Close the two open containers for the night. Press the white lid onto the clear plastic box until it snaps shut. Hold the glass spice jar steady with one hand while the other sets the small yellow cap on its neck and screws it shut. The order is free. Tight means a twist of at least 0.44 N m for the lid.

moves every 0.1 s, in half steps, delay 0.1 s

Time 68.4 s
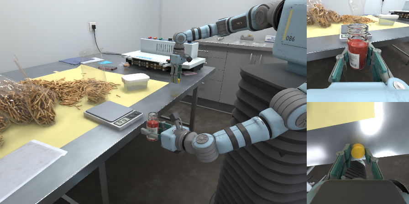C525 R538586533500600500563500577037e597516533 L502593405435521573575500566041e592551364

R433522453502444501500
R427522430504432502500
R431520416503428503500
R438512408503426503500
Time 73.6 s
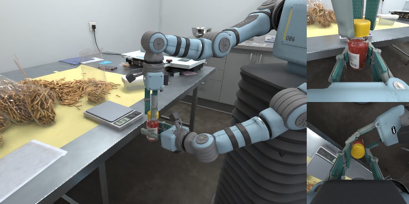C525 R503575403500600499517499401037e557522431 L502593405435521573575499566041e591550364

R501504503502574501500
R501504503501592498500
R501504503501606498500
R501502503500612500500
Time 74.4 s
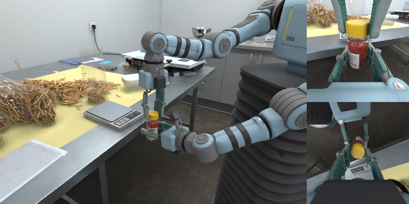C525 R503575404500600500411500455037e557522431 L502593405435521573575499566041e591550364

R502504501500614500500
R502504501500612500500
R500504500500614500500
R500502500500614500500
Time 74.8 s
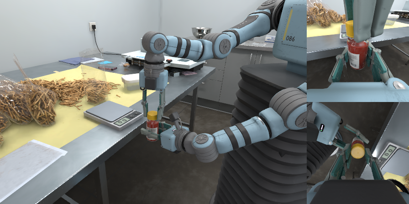C525 R504575404500600500406500535037e557523430 L502593405435522573575499566041e591550364

R500502500499616502500
R500504500499616502500
R500504500500612500500
R498504499500614500500
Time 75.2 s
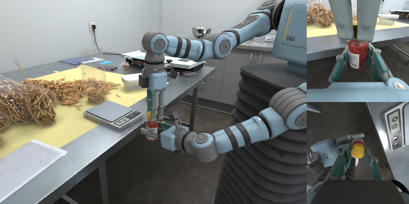C525 R504575404500600500462500592037e558523430 L502593405435522573575499566041e591550364

R498502499499616502500
R498502499499614502500
R498502499499596502500
R497502501499580502500
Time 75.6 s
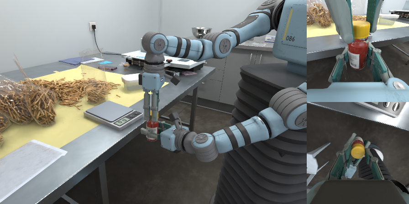C525 R504575403501600500542500591037e557522430 L502593405435522573575500566041e591550364

R497502501499566502500
R497504501502554501500
R497502501502550501500
R497502501501548503500
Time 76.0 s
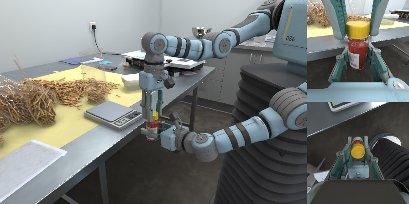C525 R504575403501600500580499560037e557522430 L502593405435522573575500566041e591550364

R497504501499550502500
R497504501501548503500
R502498501500482500500 L500498500500500500500
R503498499 L499500502
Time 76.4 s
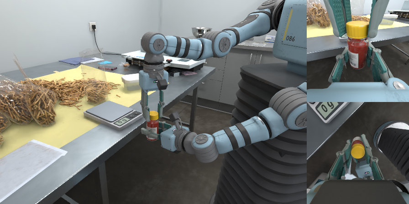C525 R504575403501600500595499531037e557521430 L502593405436521574576500566041e591550364

hold
hold
hold
R503498497498516499500
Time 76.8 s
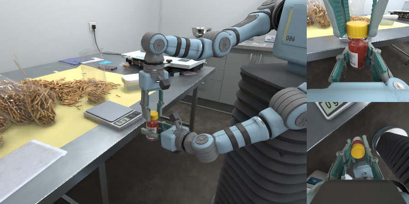C525 R504575403501600500589499545037e557521430 L502593405436521574575500566040e591550364

R503498499498530499500
R503498499500532500500
R503500499500528500500
R503500497498518499500
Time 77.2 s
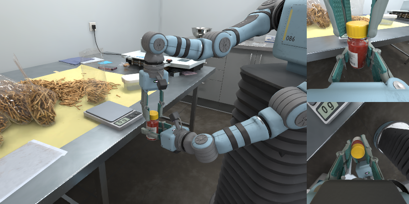C525 R504575403500600501595500530037e557522430 L502593405437521575576500565040e590549363

hold
hold
R503500499498512499500
R503500499498520499500
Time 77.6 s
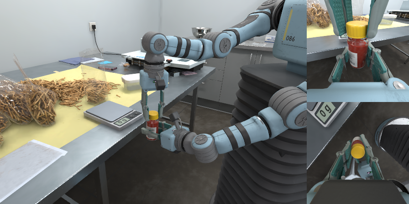C525 R504575403500600500597500525037e557522430 L502593405437521575577500564040e590549363

R503500499499518497500
L497500501
hold
hold
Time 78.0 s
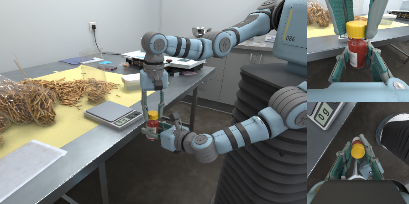C525 R504575403500600501598500518037e557521430 L502593405437522575577500564040e590549363

L497500501500496500540
L497500501500496500540
L499504502500496500540
L500504500500498500540
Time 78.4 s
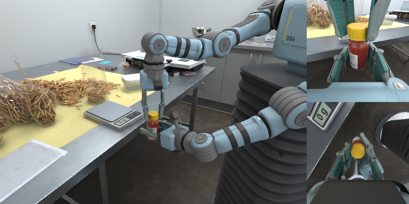C525 R504575403501600500599499516037e557521430 L502592405437521574576500565067e591550364

L500502500500498500524
L501500498
R499496502
R495490511499502502500
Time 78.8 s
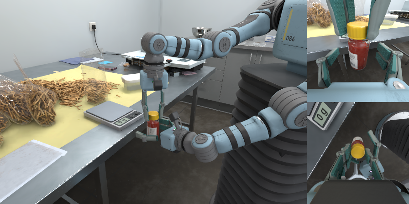C525 R504575403501600500599499516037e557521430 L502593405436521574575500566100e591550364

R489480528499504502500
R479466552500506500500
R470456574501510498500
R466452590500514500500
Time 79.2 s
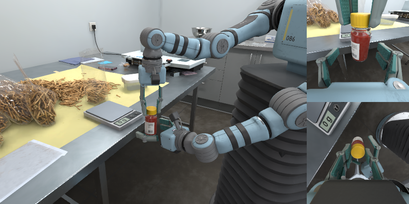C525 R501571409500600499599500513037e556522434 L502593405436521574575500566100e591550364

R467458599500516500500
R471468605502520501500
R474480608503524499500
R477488611502526501500
